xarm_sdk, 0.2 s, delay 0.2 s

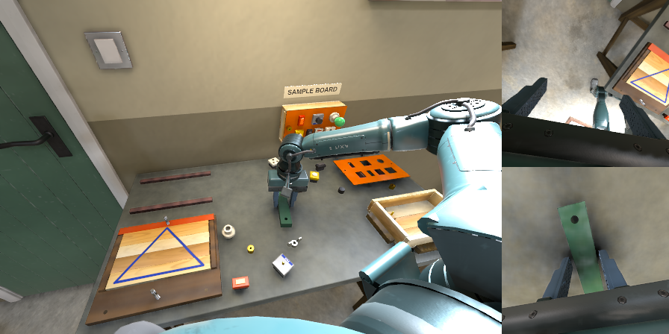R 419 -332 26, 0 0 -100, 47 88 0, 42. L 458 349 288, 0 0 -100, 0 -100 0, 110. Base. Head -28 39. Camera 105 -41 510, 68 -37 -63, -48 -88 0
right.set_servo_cartesian([419.4, -332.0, 25.7, -180.0, 0.0, 151.9])
right.set_gripper_position(321)
left.set_servo_cartesian([458.0, 348.6, 288.3, -180.0, 0.0, 0.1])
left.set_gripper_position(850)
base.move(0.0, 0.0, 0.0)
head.move(-28.5, 39.0)

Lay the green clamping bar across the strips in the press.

right.set_servo_cartesian([419.7, -331.6, 16.2, -180.0, 0.1, 151.9])
base.move(0.2, 0.0, 0.0)
